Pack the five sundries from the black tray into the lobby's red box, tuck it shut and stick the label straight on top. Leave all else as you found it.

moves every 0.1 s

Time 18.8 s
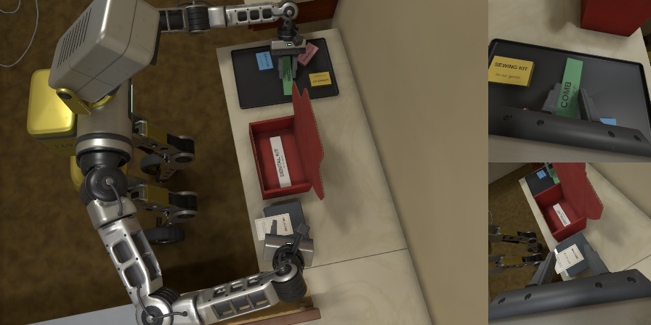C572 R528750292508575566599500488054e455728241 L537796425504576435400500494033e463756453

L495485496
L490473491500499500500
L480467481500498500500e483512508
L472466471499498500500
L471468463499498500500
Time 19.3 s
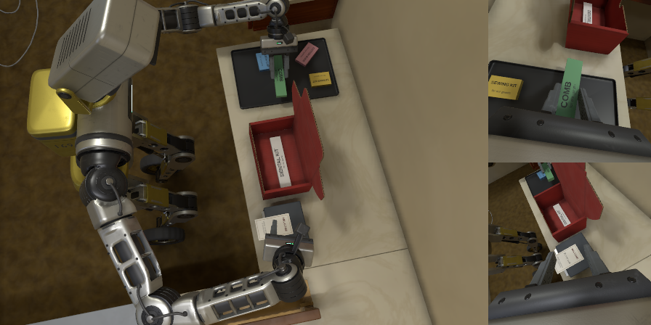C572 R528750292508575566599500488054e455728241 L527781415506576435400500491033e456760457

L474471459500497500500
L479476457500497501500
L485481456499498501500e504508486
L491486459499499500500e507506483
L495490461499499500500e509504482
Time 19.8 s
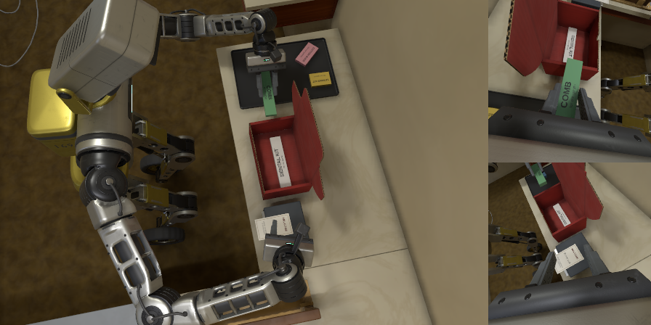C572 R528750292508575566599500488054e455728241 L519770392509576436401500486033e455764452

L499493455500498500500e513503477
L503495447500498500500e517502471
L507498443499498500500e518500467
L510502444499498500500e517499464
L513506445e516497463
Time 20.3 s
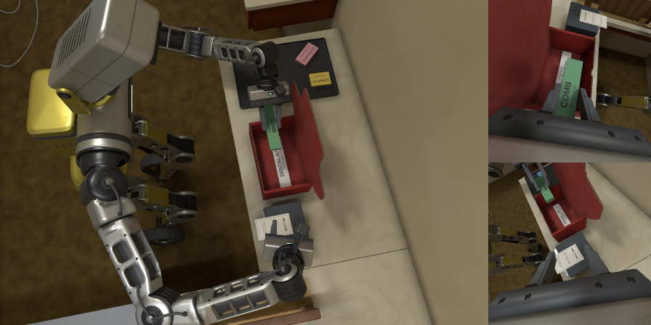C572 R528750292508575566599500488054e455728241 L522770363511576436401500483033e464765436

L515507447500499500500e515495463
L514508457
L510507469500499499500
L506504485
hold
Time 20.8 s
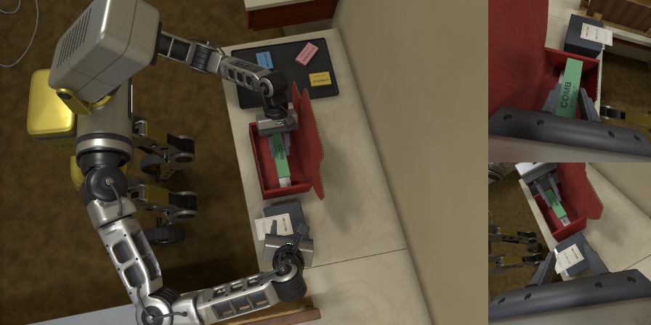C572 R528750292508575566599500488054e455728241 L527773346512576436402500482033e469762422

L501500500
L500500500
L500503500
L502515499
L504528497
L505537496
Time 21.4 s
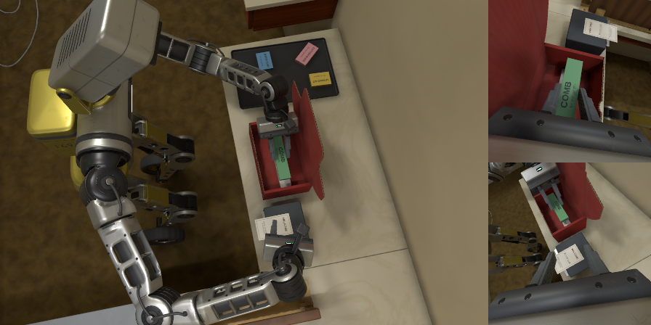C572 R528750292508575566599500488054e455728241 L528779345512576436402500482033e468764422

L506538496500499500500
L504531497
L502521499e494506495
L500511500
hold
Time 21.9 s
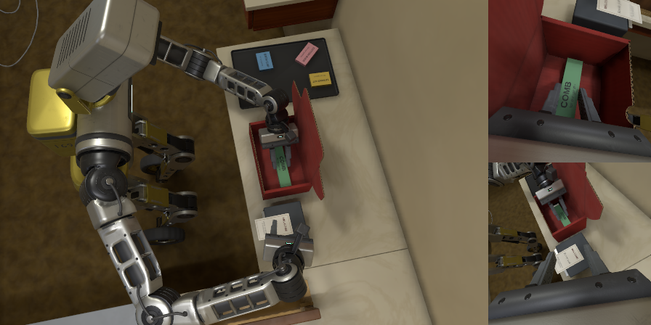C572 R528750292508575566599500488054e455728241 L529793344512576436402500481033e465767419

hold
L500500500500500500514
hold
hold
hold
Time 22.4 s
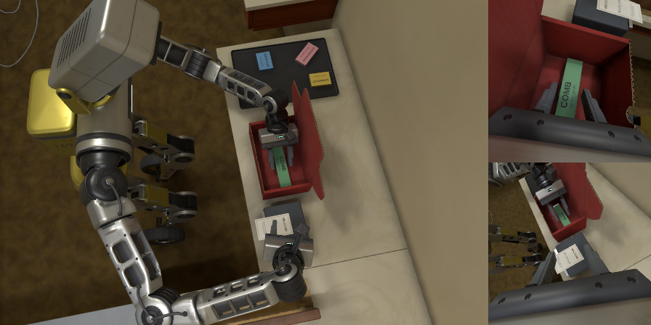C572 R528750292508575566599500488054e455728241 L529793344513576436402500481047e465767420

L500497501500500500517
L499484505500496500500
L498471512500490500500
L496466523500482500500
L493467533500475500500e487510520
